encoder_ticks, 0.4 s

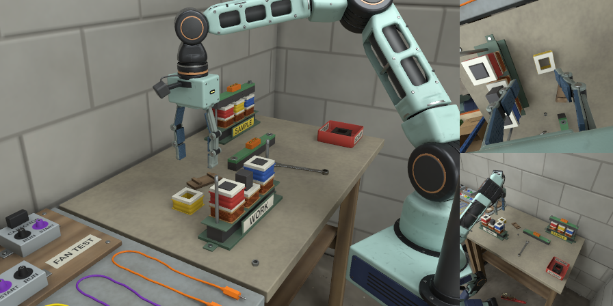R joints 10 40 71 88 -39 80 -50, 443 295 143, 0 -1 -100, 91 41 0, 76. Torso joints 220. Base. Camera -319 717 530, 76 -51 -40, -56 -83 0
2160,2507,2856,3052,1609,2953,1483,76,220,0,0,2048

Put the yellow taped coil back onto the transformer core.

2108,2567,2794,3048,1559,2892,1499,76,220,0,0,2048
